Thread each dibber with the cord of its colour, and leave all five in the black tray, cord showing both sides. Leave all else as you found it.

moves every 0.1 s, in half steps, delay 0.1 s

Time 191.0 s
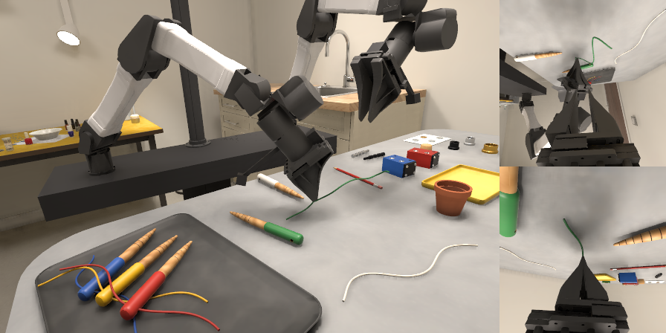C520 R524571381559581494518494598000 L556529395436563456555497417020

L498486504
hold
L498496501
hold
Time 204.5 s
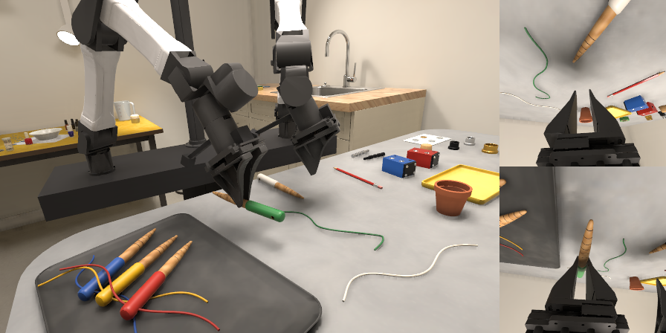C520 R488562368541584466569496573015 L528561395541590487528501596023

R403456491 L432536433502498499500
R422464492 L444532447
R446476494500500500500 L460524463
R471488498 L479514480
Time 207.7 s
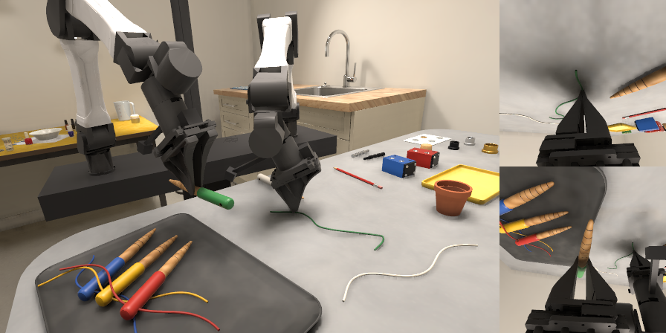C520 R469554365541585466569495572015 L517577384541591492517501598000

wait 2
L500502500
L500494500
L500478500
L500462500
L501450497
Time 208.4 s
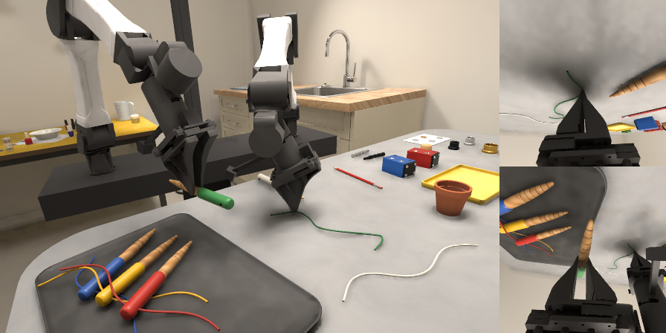C520 R469554365541585466569495572015 L517576384542591493517500598000

L499448498
L499458498
L500470500
L500482500
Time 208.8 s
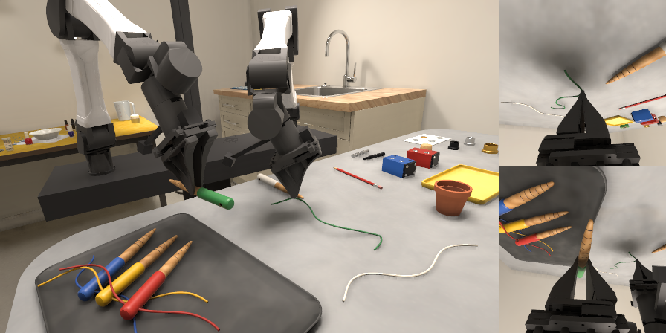C520 R469554365541585466569495572015 L517567384542591493517500599000

L500490500
hold
hold
hold
R503498505501492502500 L501496502497504502500
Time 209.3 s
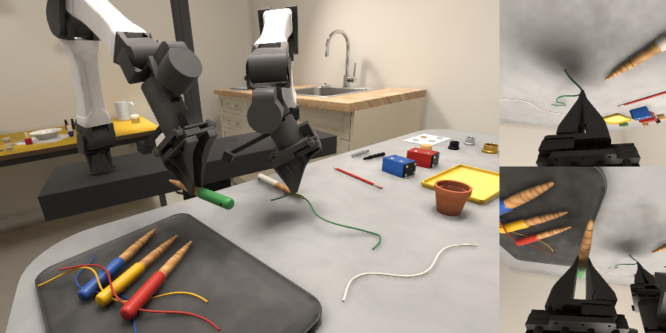C520 R469554365541585466569495572015 L517566384542591493517500599000

R506500510502484503500 L502494503497512502500
R512502516502474503500 L503492510495522503500
R516504523503464505500 L503490512492532502500
R519504528503458505500 L504490514490538503500
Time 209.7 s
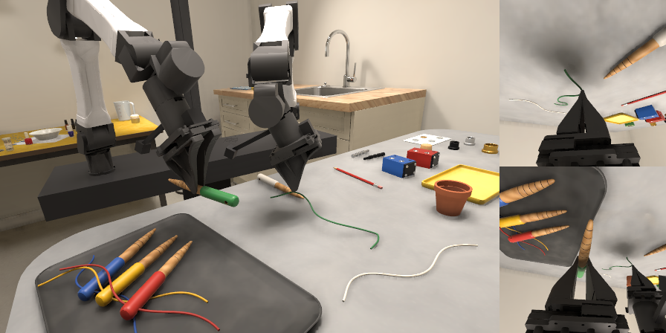C520 R471554367543586471561496579015 L517565385540591487526503597000

R520504530503454505500 L504490514488540503500
R519506528504454502500 L504490514488540503500
R519506528504454502500 L505490516489542504500
R520506530503454501500 L505490516489542504500
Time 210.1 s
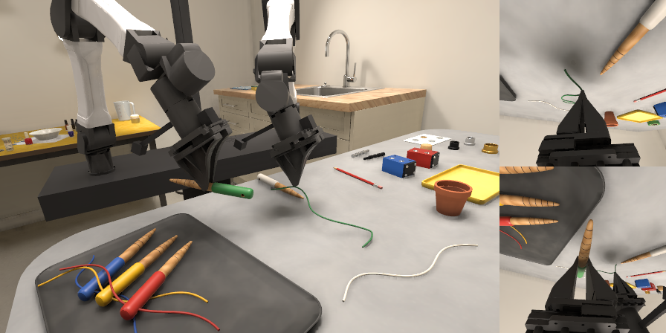C520 R474555372546587486537496593015 L518563388533590471549510587000

R521506529503454498500 L504490519489542504500
R520506530503454498500 L502488520488542503500
R520506530502454496500 L501488518489542502500
R520506530503454494500 L502488515489540502500
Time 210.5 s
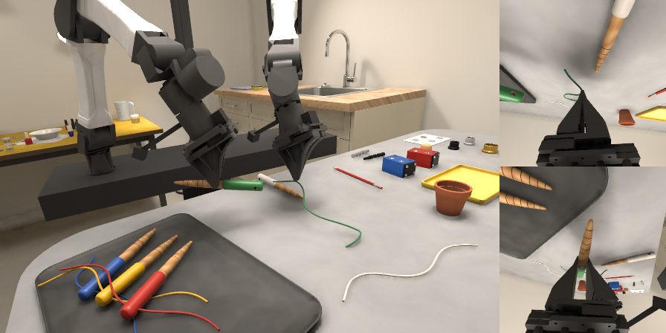C520 R477556378549587501509494599015 L519561391522588458570516570000

R521506529503454494500 L502490515489538502500
R521504529504454491500 L500492512490530503500
R521504529504456491500 L500494507494522501500
R520504530505456488500 L499496503497514502500
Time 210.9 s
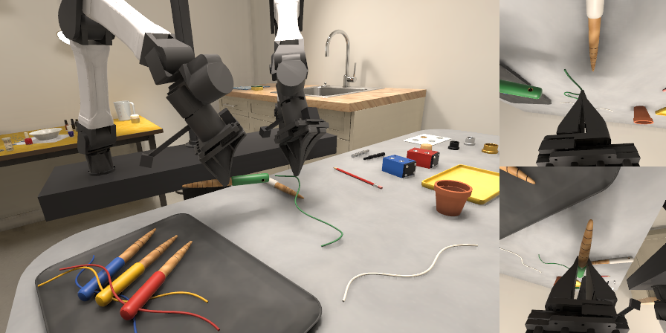C520 R481557383550585517480493598015 L519560394510586449583521552000

R520504530504456486500
R518504531503456485500 L500498500498502501500
R520504530504456484500
R520504530503458482500
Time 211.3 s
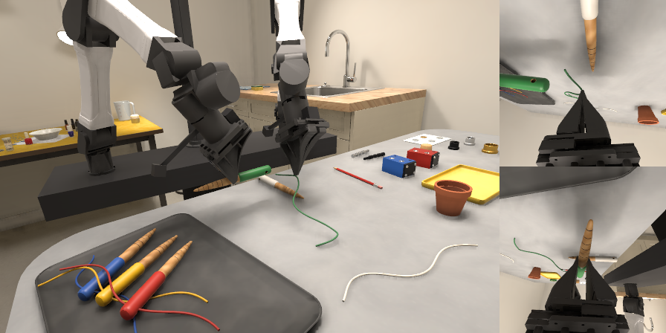C520 R484558388550580532454494588015 L519560394508585448585521549000

R519504528505460481500
R514502524504468484500
R510502517503478489500
R506500510501488495500
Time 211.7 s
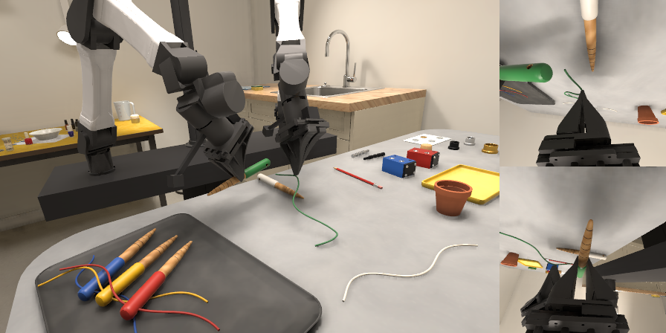C520 R487559393549574545434498575015 L519560394508585449585521549000

hold
hold
R502500503
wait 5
R509506499499494494500
R516514495495488491500
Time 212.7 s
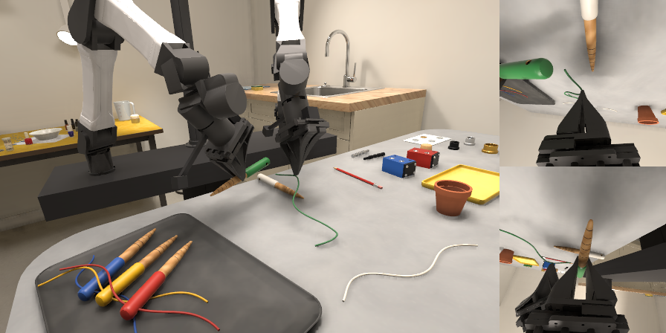C520 R488559393549574546432499573015 L519560394508585449585521549000

R524524489492484486500
R526530485489480485500
R526526485489482485500
R522520485493486488500
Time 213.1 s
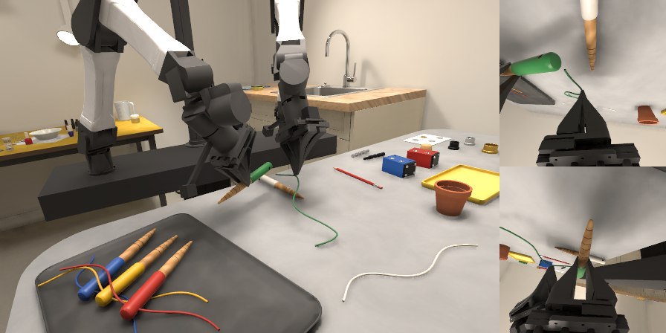C520 R491563391549573547426506567015 L519560394508585449585521549000

hold
R509504495
hold
hold
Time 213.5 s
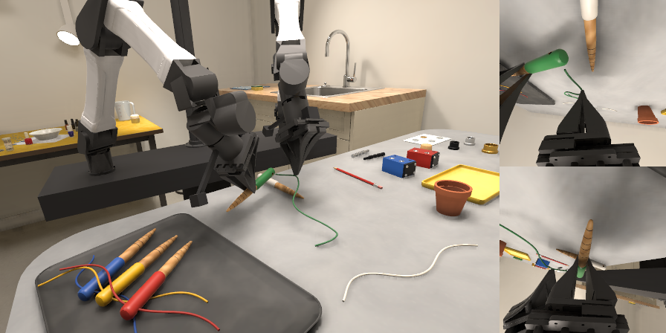C520 R493566389550573547423512562015 L519560395508585449585521549000

hold
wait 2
R506500499502498499500
R508500498
hold
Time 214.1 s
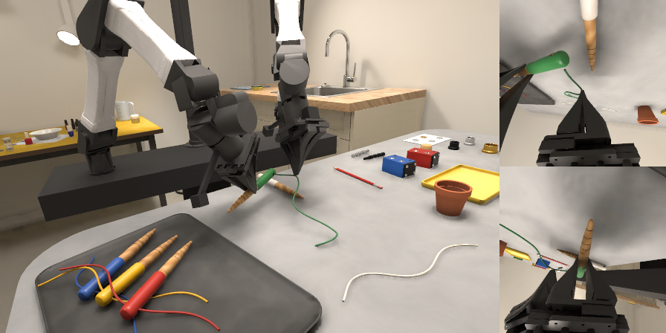C520 R493566389549573548423512562015 L519560395508585449585521549000

hold
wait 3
R503498501
hold
R503498501
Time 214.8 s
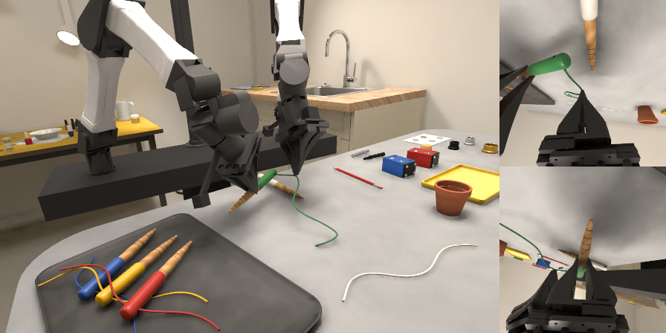C520 R494566389549573547423512562015 L519560395508585449585521549000

R503498501
R504498500
R505498501
R505498501
R504500500
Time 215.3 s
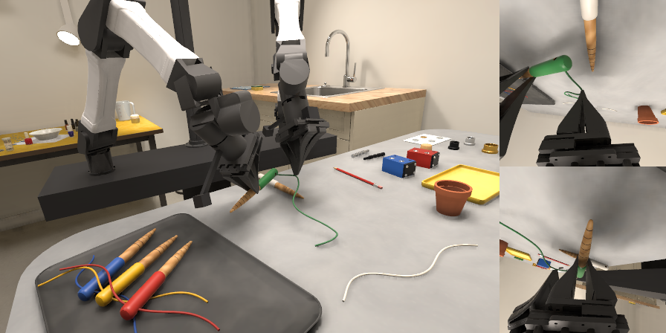C520 R495566388549573548423512562015 L519560395508585449585521549000

R506500499
R506500499
R509498495
R512496493
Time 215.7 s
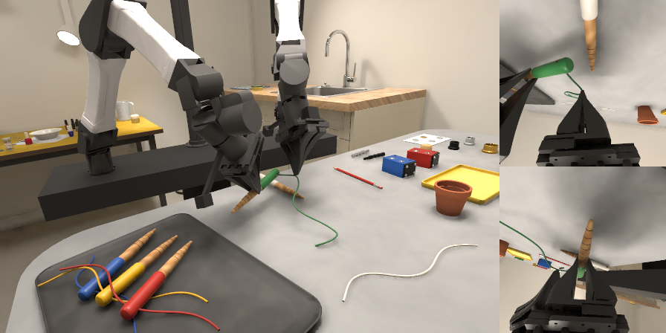C520 R495566388549573547423512562015 L519560395508585449585521549000

R517494490
R524494489
R528494489
R531496489
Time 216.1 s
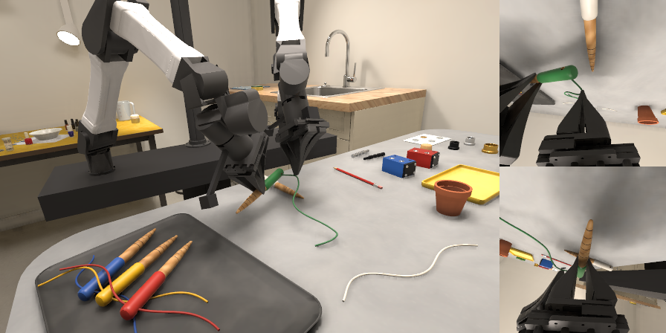C520 R498565386549573547423512562015 L519560395508585449585521549000

R530498488
R528498489
R518498494
hold
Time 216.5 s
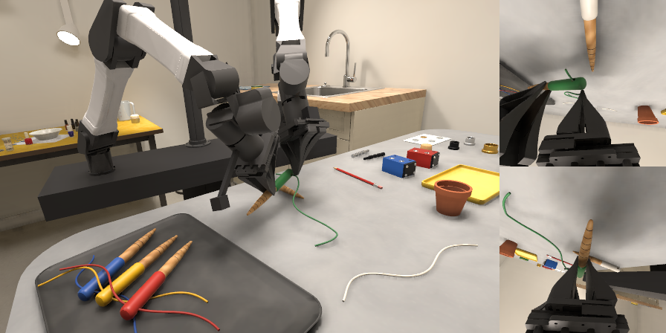C520 R504564383549573547422512562015 L519560395508585449585521549000

hold
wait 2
L499498498497500499509
hold
L501498497
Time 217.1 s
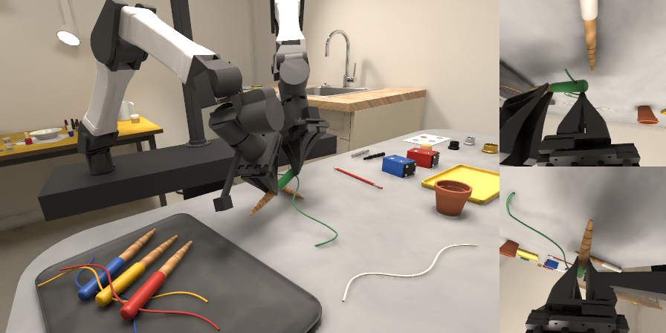C520 R505564382549573547422512562015 L519560395508585448585521549001

hold
L498492497
L499484494
L499476494498498501500
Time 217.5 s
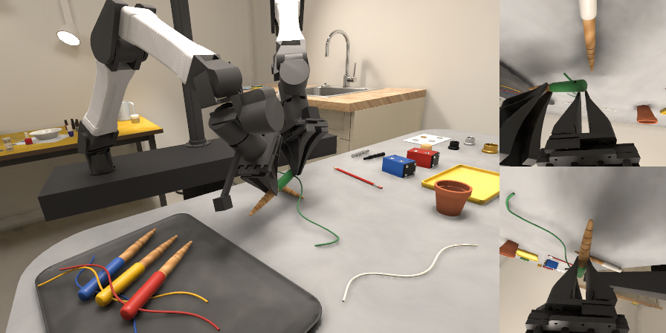C520 R504564382549573548422512562015 L519559395509585448585521549008

L494472497500494500505
L489476504499486498508
L482486513497474495500
L479496519494466494507
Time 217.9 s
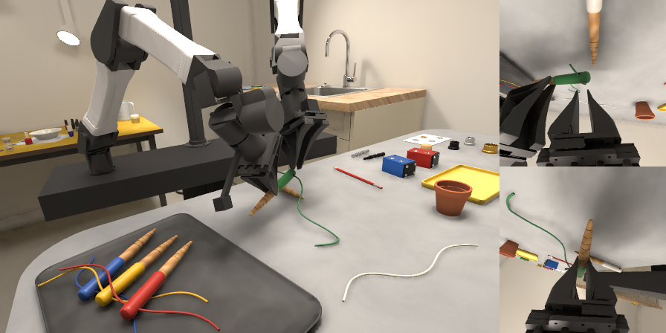C520 R504564382549573548422512562015 L518555394511585448583521552016

L476502523494462494500
L476504523496464493503
L481504520497470495500
L487502514498478497500
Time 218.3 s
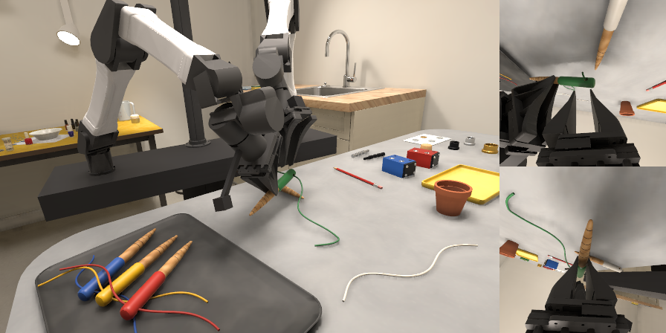C520 R504564382549573548422512562015 L514555397525582449571521568026

hold
L500500504501496497500
hold
hold
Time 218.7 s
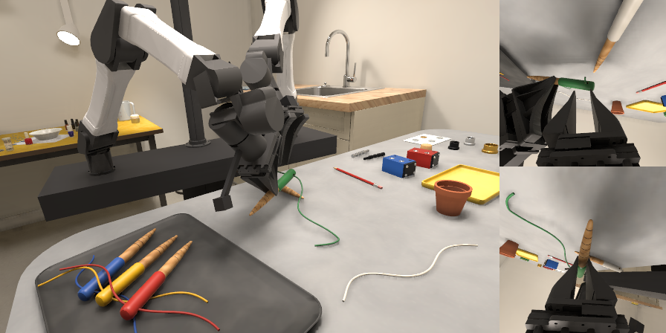C520 R504564382549573548422512562015 L512555399531581451565520574026

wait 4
L500508504
L501516509
L503526510
L501528506
